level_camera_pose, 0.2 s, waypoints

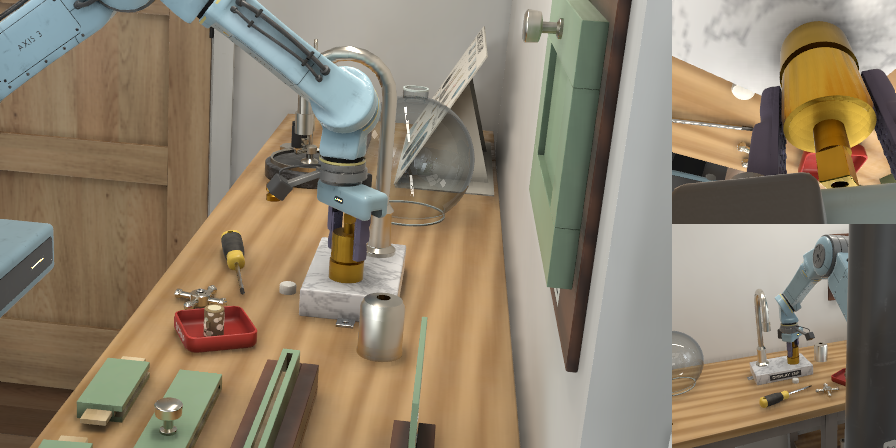R 31 488 1395, 0 100 0, 61 0 -79, 44. Base. Camera 1415, 2 32 95, 100 -6 0
R508622599500600500561500421044 B500500500

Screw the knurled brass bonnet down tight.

R510622600499600500517500401034
